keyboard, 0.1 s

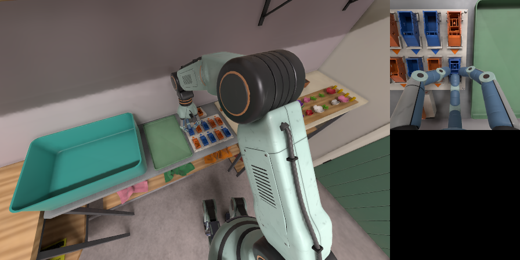R -27 555 392, 9 97 -21, -99 11 12, 10, tips 0 -19 146, 14 9 146, -3 2 145. Camera 592, 0 83 56, 100 0 0

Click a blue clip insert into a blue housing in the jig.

> x10
